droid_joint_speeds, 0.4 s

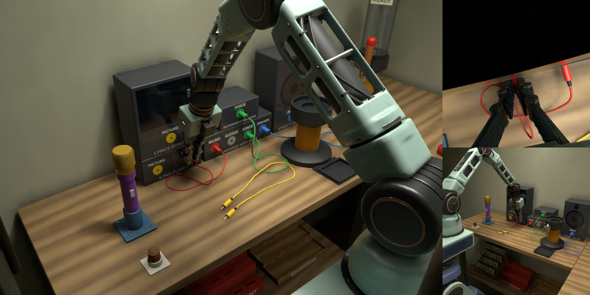R joints -7 44 -14 94 23 26 -21, 651 -27 57, 32 0 -95, 0 -100 0, 11. Torso joints 322. Base. Camera -146 456 671, 68 -50 -53, -60 -80 -1

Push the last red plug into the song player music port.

[-0.02, 0.02, -0.02, -0.04, -0.01, 0.05, 0.03, 0.81, 0.000, -0.001, 0.000, 0.000]
